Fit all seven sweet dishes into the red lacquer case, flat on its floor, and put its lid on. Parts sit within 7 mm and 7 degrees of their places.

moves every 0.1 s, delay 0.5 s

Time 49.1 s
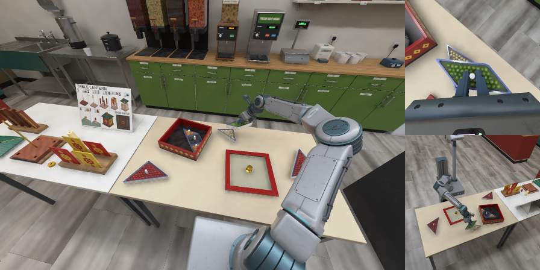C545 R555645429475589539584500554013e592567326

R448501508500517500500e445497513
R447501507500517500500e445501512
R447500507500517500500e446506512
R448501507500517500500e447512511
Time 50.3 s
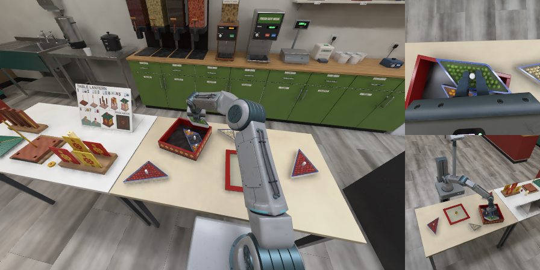C545 R489647440508589545599499484013e526569342

hold
hold
R500502499500501499500
R500505499501502498500
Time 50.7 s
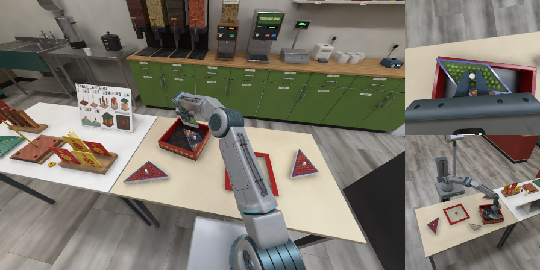C545 R477647441510589545598500479013e518575343

R500507499501501498500
R500508499
R500509500
R500510500
R500510500
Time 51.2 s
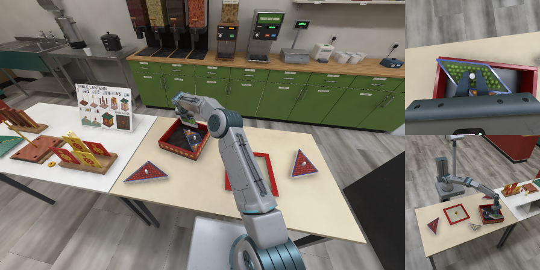C545 R477648441511589545597499478013e517576343

R500511499
R500511499
R500511500
R501510500
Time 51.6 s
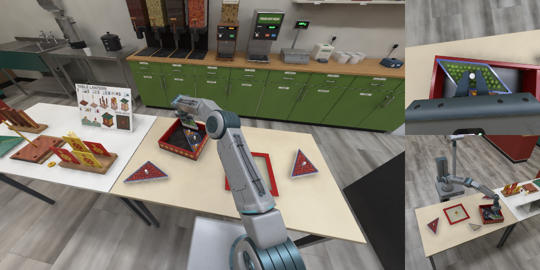C545 R477652441512588546597498477013e516577344

R501510500
R500510499
R500509500
R500507500e502506503
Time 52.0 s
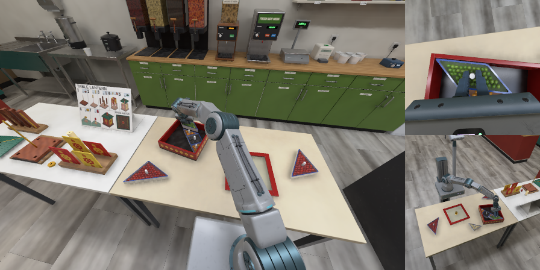C545 R477657441512588546597498477013e516579344

R501505500
R501503500
hold
hold
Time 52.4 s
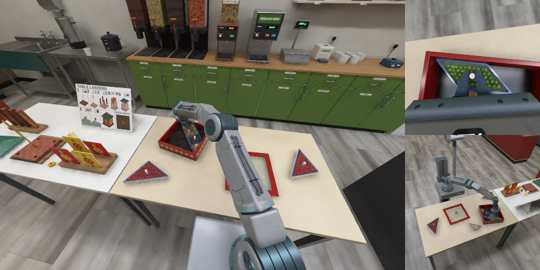C545 R477662441512588546597498477013e515581345

R499501499500500500510
R500501499500500500504
R500495500
R501485501
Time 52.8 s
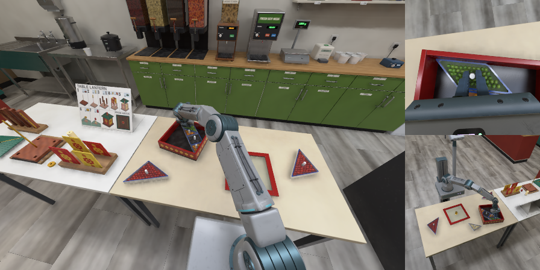C545 R477664441512588546597498477013e516582346

R502475500
R506467499500499500500
R518470496500496500518
R535480494500492500500
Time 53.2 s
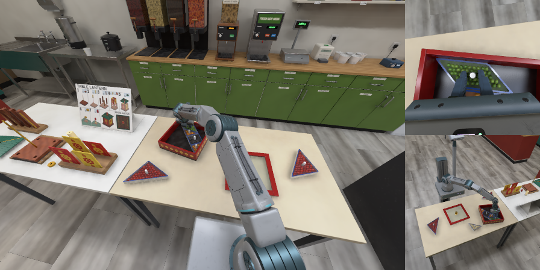C545 R477664441512588545597498477016e516582345

R548491492499490500500
R551499491499488501500e549474493
R550504491500488501500e550480493
R551505491500488500500
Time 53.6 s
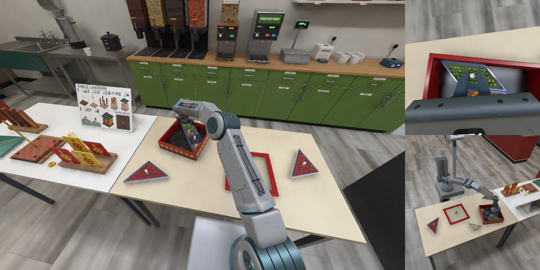C545 R479653441512588546598498478017e520574343

R551505491500488500500
R550506491500488501500
R551506491499488501500
R551505491499488500500
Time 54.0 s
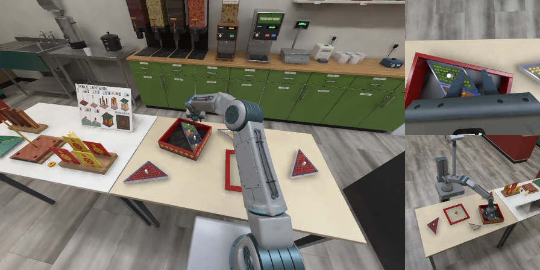C545 R498650437504588546600499494035e540562340

R549505491500488500500e550505488
R546505491500490500500e548508488
R540504493500493500500e538508489
R528503495500496500500
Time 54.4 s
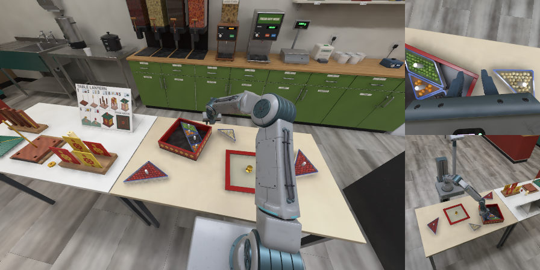C545 R520653433495588547599499512035e559559336

R515502497
R506501499
hold
R500500500
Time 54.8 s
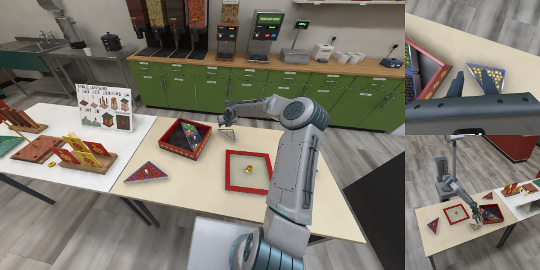C545 R540655429488589545596500527035e578561331

hold
R501505500
R502514500
R502521501
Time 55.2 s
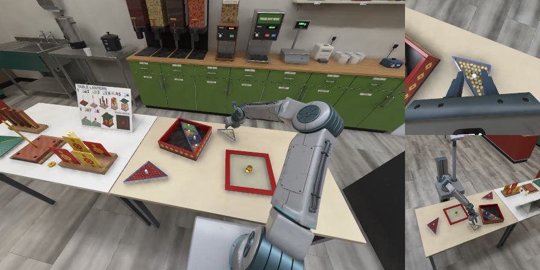C545 R545655428487589544596500529035e581562329

R501523501
R500520500
R501515500
R500509500
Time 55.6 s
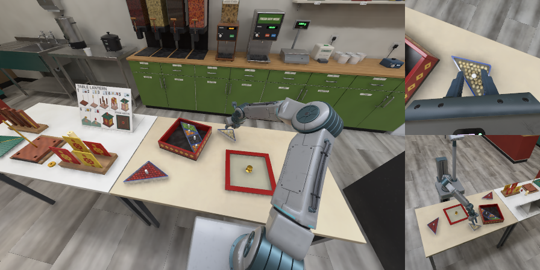C545 R546658428487589544596500529035e581563330

R500503500
hold
hold
R500500500499500500466
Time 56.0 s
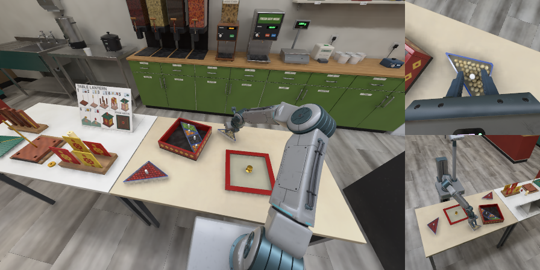C545 R546666428487589544596500529035e580567333

R500500500
hold
hold
R501496500
R501488500
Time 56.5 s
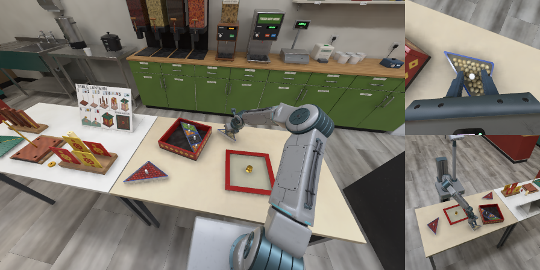C545 R546667428487589544596500529033e580567333

R499476500
R496464500501501500500
R487460499501504500500
R473463499500509500500e476476494
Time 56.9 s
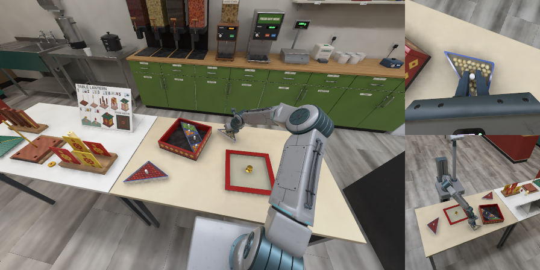C545 R546667428487589544596500529012e580567333

R459473499500512500500
R452484500500513500500
R449492499500513500500
R448497499500513500500
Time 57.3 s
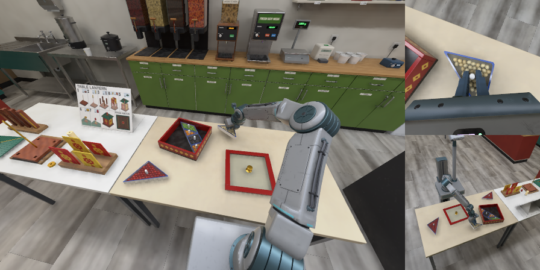C545 R544654428488589545596500527012e578560330

R450501499500512500500
R453502500500511500500e461505509
R461502499500509501500
R472502499500505501500
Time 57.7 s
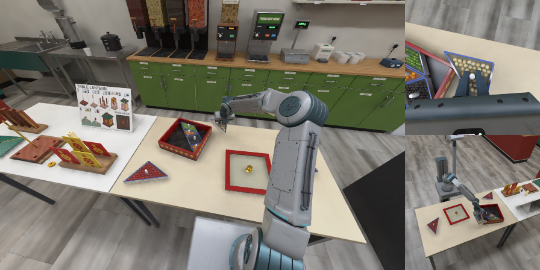C545 R525646428496589546600500509012e560553331

R484501499
hold
R499499500
hold
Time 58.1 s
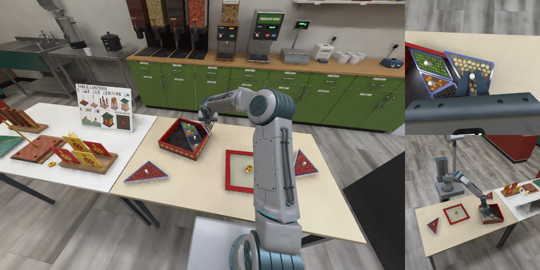C545 R505647428504589546600500491012e543554334

hold
R500502499500501499500
R500505499500501498500
R499508499
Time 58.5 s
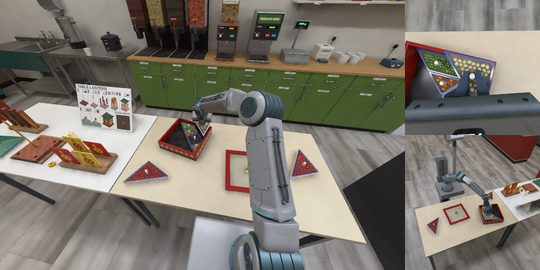C545 R502648428504589546600500491012e540555335

R500509500
R501509500
R500510499
R499511499
R500511499
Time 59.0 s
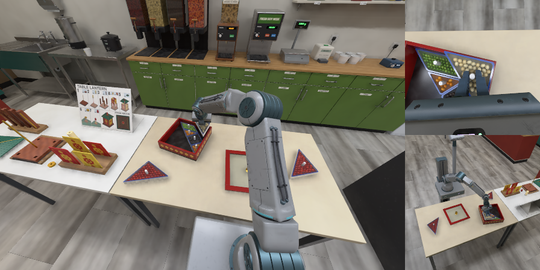C545 R501649428506589546600498490012e539556335

R501510500
R501510500
R500511500
R500511499
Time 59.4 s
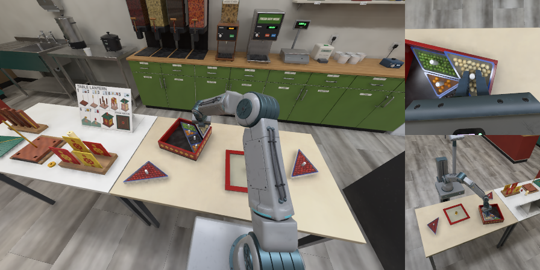C545 R501654428506589546600498490012e538557337

R500510499
R500509500
R500507500
R500505500
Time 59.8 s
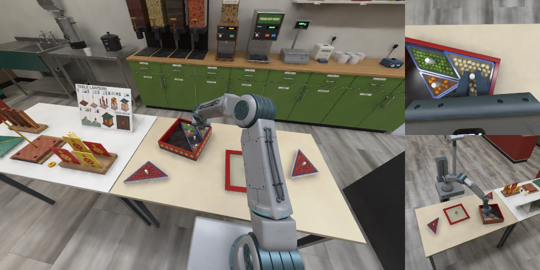C545 R501659428506589546600498490012e537559338

R500503499
hold
hold
R500500500500500500510
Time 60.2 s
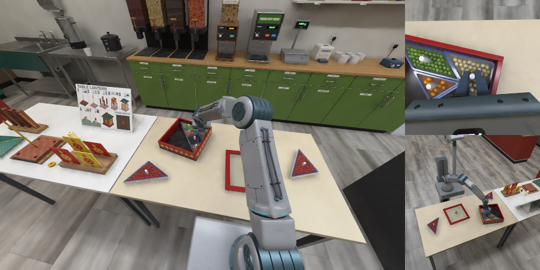C545 R501663428506589546600498490012e536561339

R500500500500500500508
hold
hold
R501499500
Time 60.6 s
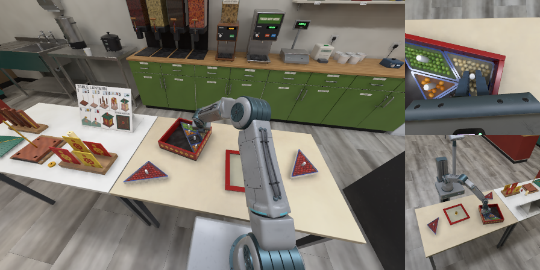C545 R501664428506589546600499490012e535562339

R501491500
R501480499
R505470497
R511466494500500500514e515481487
R527473489500502500500e520478484
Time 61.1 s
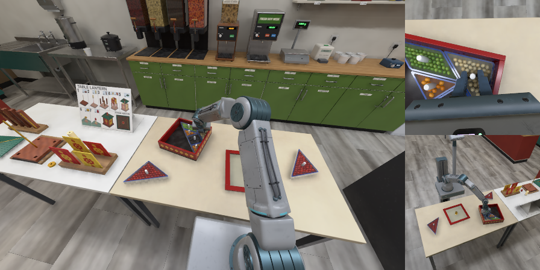C545 R501664428506589546600499490020e535562339

R541484482500503500500e523476481
R548494478500504500500
R550500478500505500500
R550503478500505500500
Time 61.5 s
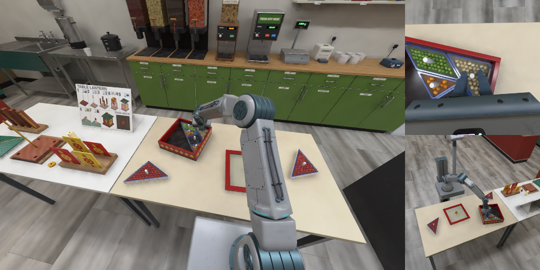C545 R503655427506589546600499490020e539555335

R550503478499505500500
R550502478499506500500
R550503478500506500500e518488483
R550503477500505500500
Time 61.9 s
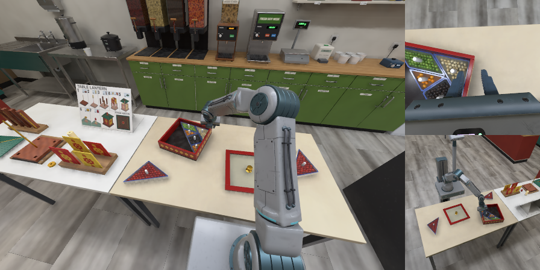C545 R519649420508588546599499486034e547546327

R550502477500505500500
R550502478500505500500
R550503478500506500500
R550503478499506500500
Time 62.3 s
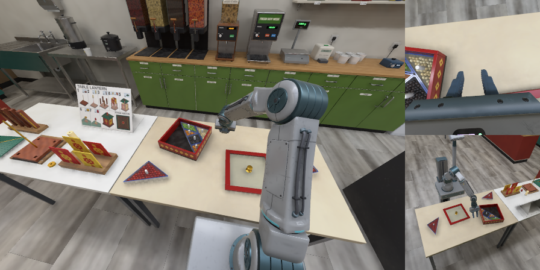C545 R541650410511589545597499478034e554540319

R550503478499505500500
R550502478500505500500
R550502478500506500500e520498486
R550502478500506500500e523499486
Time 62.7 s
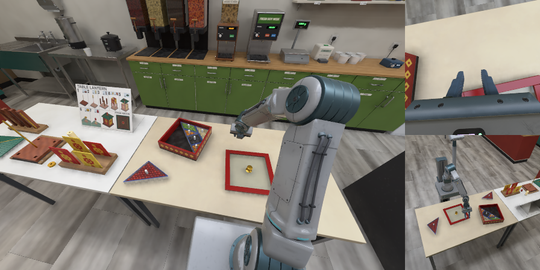C545 R562651400514588544596499471034e561536312

R550503478500505500500e523500486
R550503477500505500500e523501485
R550503477500505500500e525503484
R550502478500506500500e527504483
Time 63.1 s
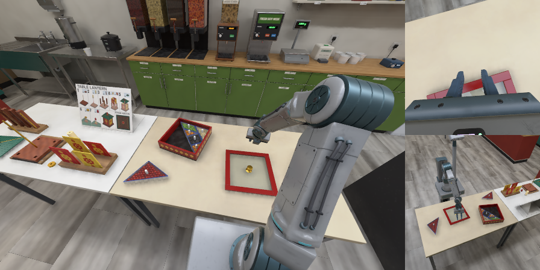C545 R583652390518589543593499463034e568534306

R550502478500506500500
R550502478500505500500
R550502477500505500500
R548502479500504500500
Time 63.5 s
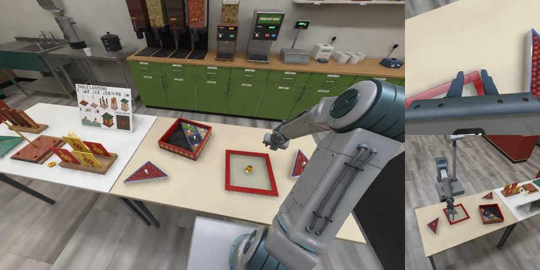C545 R606654379521589541589500455034e579534300

R543502481500503500500
R533501485
R522501490
R510500496
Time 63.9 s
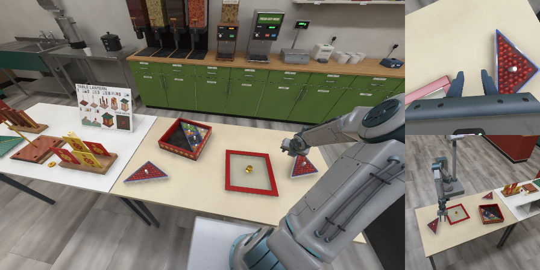C545 R625655371524589539586500449034e591537291

hold
R500500500
hold
R500501500
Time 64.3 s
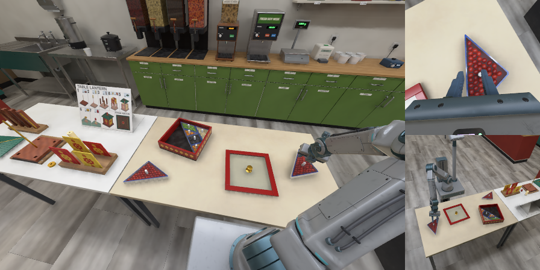C545 R641655363525589539584500446034e600541284

R500509500
R501517499
R501522499
R501522499
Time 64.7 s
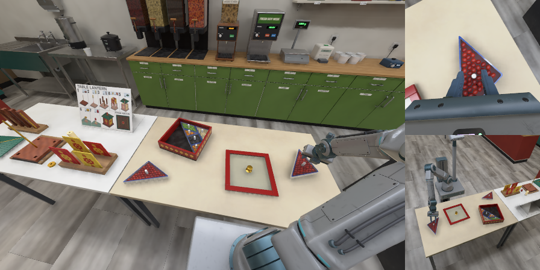C545 R643655362525589538584500446034e601541283

R500517499
R500511500
R500506500
hold
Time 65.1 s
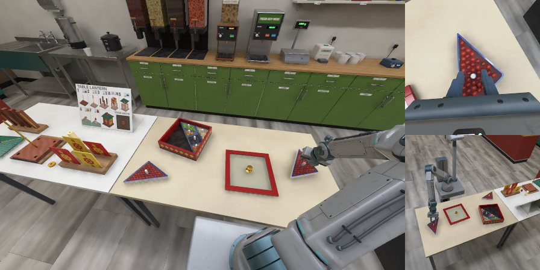C545 R643663362525589538584500446034e601543288

hold
R500499499500500500466
hold
R500500500
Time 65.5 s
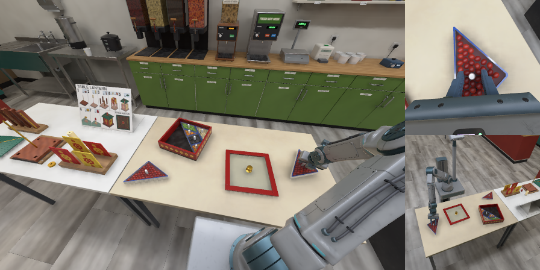C545 R643667362525589539584500446034e601545293

hold
R500499500
R500492500
R500483500e502494484
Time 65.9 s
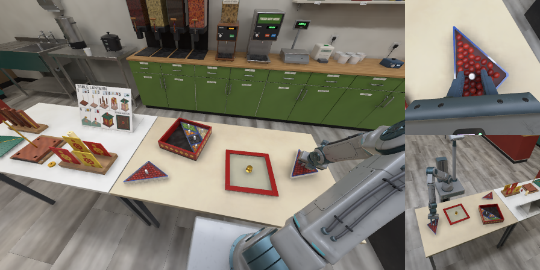C545 R643667362525589538584500446012e601545292

R498469501e500489475
R492459502e494484473
R478459507e483480482
R465466511501499499500e474479495
R455477515
